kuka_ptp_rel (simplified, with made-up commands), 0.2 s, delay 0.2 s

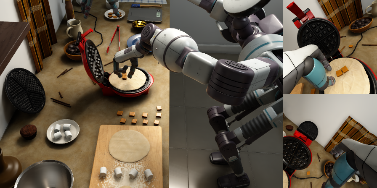R joints 144 35 -73 94 75 -97 55, 798 -96 313, 0 0 -100, 100 0 0, 119, tips 21 -14 152, 30 130 154, 6 130 155. L joints -19 135 65 122 72 -66 79, 708 96 103, 5 0 -100, -100 7 -5, 11, tips 21 -36 153, 23 -80 155, 9 -54 93. Torso joints 291. Camera 727 1212 999, -6 -74 -67, -100 9 0

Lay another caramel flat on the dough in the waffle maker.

R: PTP_REL {A1 -0.02, A2 0.10, A3 0.03, A4 0.06, A5 0.02, A6 0.02, A7 -0.02}
L: PTP_REL {A1 0.17, A2 -5.53, A3 -1.21, A4 0.84, A5 0.30, A6 1.89, A7 -6.58}
L: GRIP(13.7)
